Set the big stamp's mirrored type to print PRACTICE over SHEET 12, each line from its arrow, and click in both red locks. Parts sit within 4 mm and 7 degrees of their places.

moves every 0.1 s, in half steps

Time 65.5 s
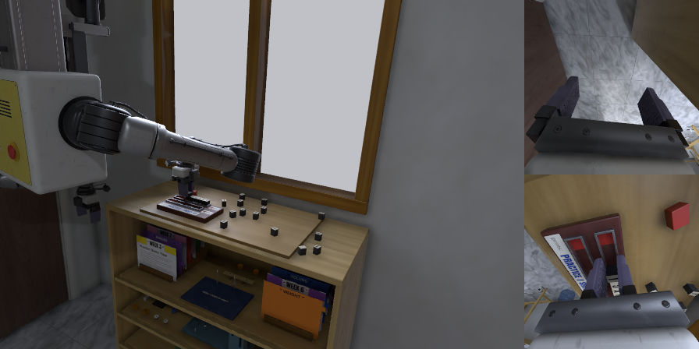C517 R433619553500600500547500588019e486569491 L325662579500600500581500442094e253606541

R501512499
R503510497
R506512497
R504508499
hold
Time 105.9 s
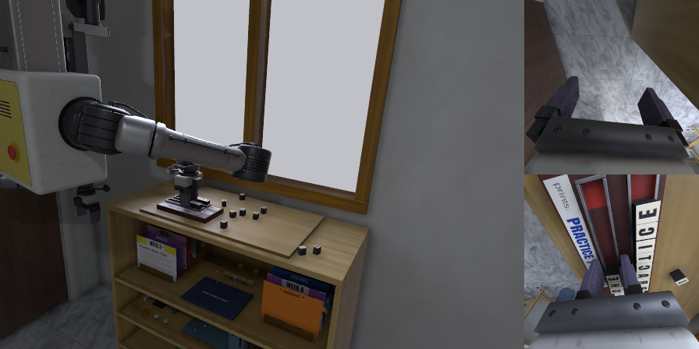C517 R438622537500600500547500588029e494564478 L325662579500600500581500442094e253606541

R504464499500504500500
R524458490500520500500
R548466476500542500500
R577484457500566500500e529480417
R599500446500586500500
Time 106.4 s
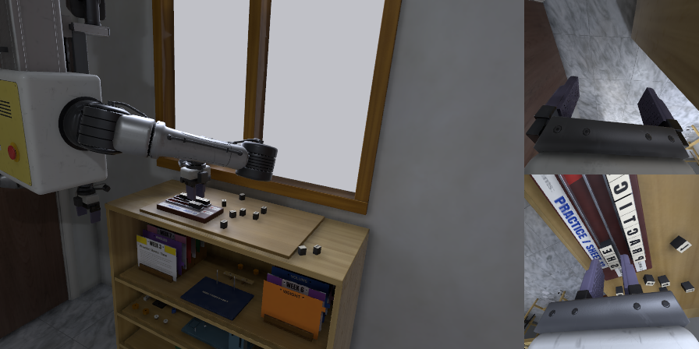C517 R448614532500600500570500572029e498559468 L324662580500600500581500442094e253606541

R611510440500598500500
R612512441500600500500
R612512441500600500500
R612512441500598500500
R612512441500598500500e498478412
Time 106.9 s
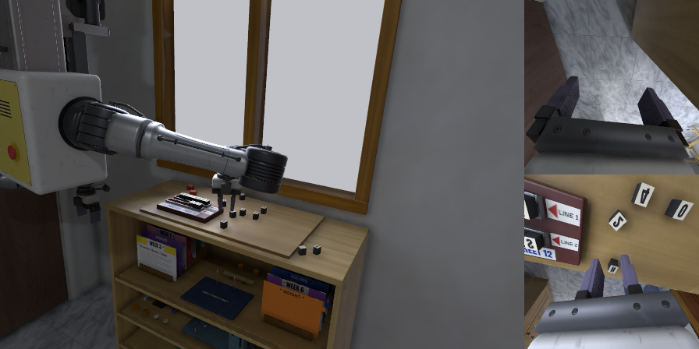C517 R477616516500600500599500490029e501557439 L324662579500600500581500442094e253606541

R613512440500600500500
R612512441500600500500
R612512441500598500500
R612512441499598499500
R613512440499600499500
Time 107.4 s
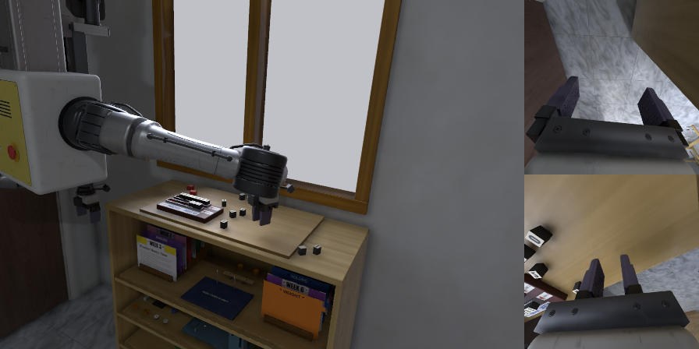C517 R507620501500600500553500415029e499553422 L324662579500600500581500442094e253606541

R612512441500600500500
R612510441501598499500
R612510441499598499500
R612512441499600499500e501494501
R604512447501592499500e504496510
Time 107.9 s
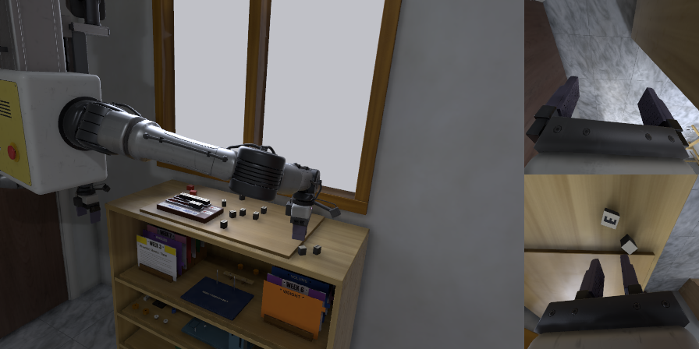C517 R534622486499600499474499403029e498552418 L324662579500600500581500442094e253606541

R592508453501580499500e502504510
R560508469500554500500
R524508487499524499500
hold
hold
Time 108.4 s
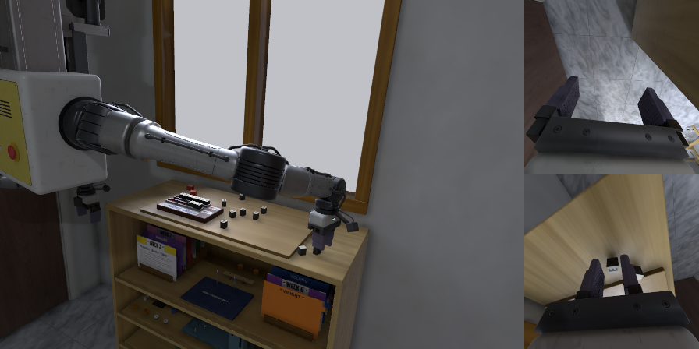C517 R550625478500600500430500428029e499553419 L324662579500600500581500442094e253606541

R500502503500498500500
hold
R499500501
hold
hold
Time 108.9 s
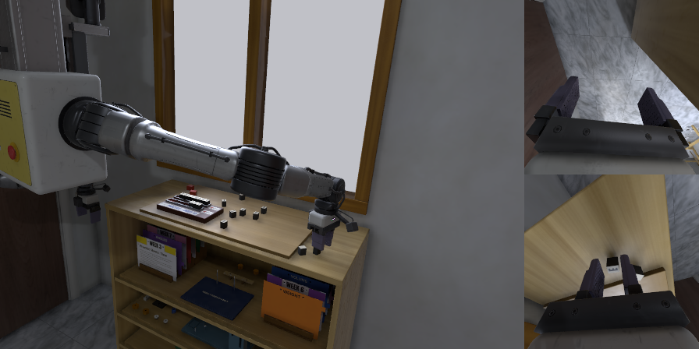C517 R550625478500600500431500428029e499553420 L324662579500600500581500442094e253606541

R500510500
R501526501
R500528500
R500516500500500500471
hold
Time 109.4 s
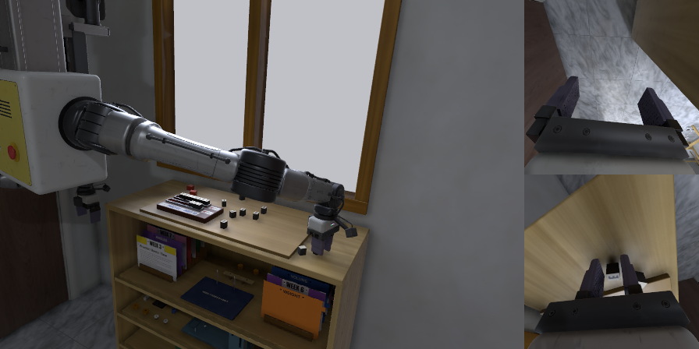C517 R550629478500600500431500428029e499555421 L324662579500600500581500442094e253606541

R500500500
R500500500
hold
hold
hold
R497486500500498500500
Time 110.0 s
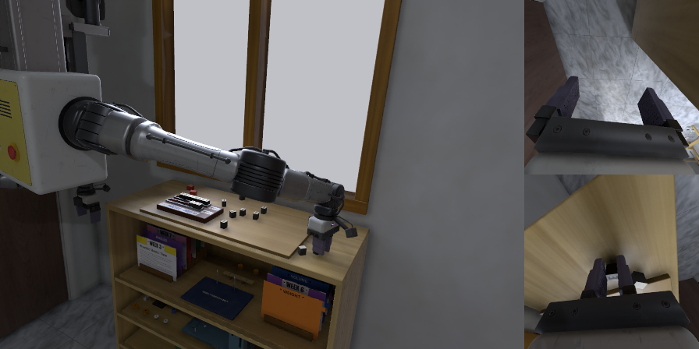C517 R550629478500600500431500428019e499555421 L325662579500600500581500442094e253606541

R496464501500496500500
R478452512500480500500
R454456525500460500500
R424468541500436500500
R401482551500418500500
